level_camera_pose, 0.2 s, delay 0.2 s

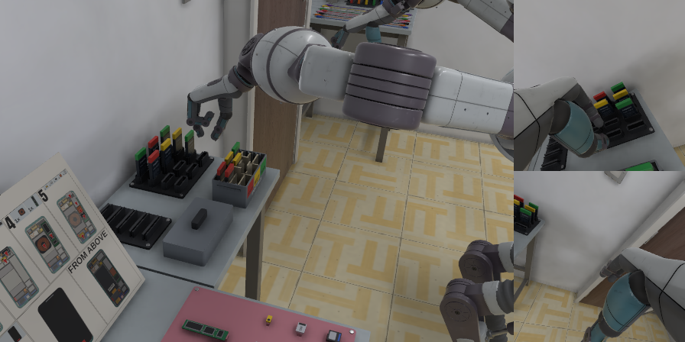R 297 498 1384, 0 100 0, -83 0 55, 119, tips 21 -14 152, 30 130 154, 6 130 155. L -101 602 1138, -8 100 2, 98 9 -17, 5, tips 21 -39 153, 24 -77 155, 9 -53 92. Base. Camera 738, 2 53 85, 100 -4 0
R574624596500600500417500555119t500500500i500500500m500500500 L475650535492600502598509483005t500500500i500500500m500500500 B500500500

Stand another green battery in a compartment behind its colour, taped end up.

L462652552491600502598510483005i500501500m500499501
